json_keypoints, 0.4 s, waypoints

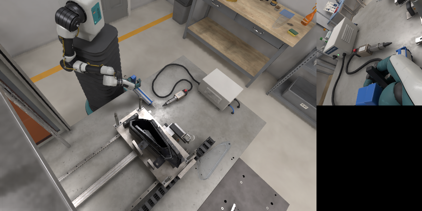R 407 -113 176, 30 93 -20, 88 -36 -31, 28, tips -12 10 121, 21 54 117, 5 52 106, -13 60 120, -25 78 111. Base. Camera 717 -858 1182, -8 51 -86, 93 35 11
{"arm": {"points": [370.4, -224.7, 200.7, 385.9, -104.5, 183.5, 428.0, -121.5, 168.9], "thumb": [-11.5, 10.4, 120.7], "index": [21.4, 54.3, 116.7], "middle": [5.5, 51.8, 106.4], "ring": [-13.2, 60.1, 119.7], "little": [-25.0, 78.3, 111.5]}, "base": [0.0, 0.0, 0.000]}

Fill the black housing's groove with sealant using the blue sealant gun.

{"arm": {"points": [367.3, -224.6, 180.7, 392.2, -108.2, 158.8, 421.7, -120.1, 153.0], "thumb": [-11.3, 25.8, 120.5], "index": [20.6, 47.4, 113.3], "middle": [5.5, 45.7, 101.1], "ring": [-13.5, 58.4, 119.2], "little": [-20.7, 74.1, 111.3]}, "base": [0.0, -0.2, 0.000]}
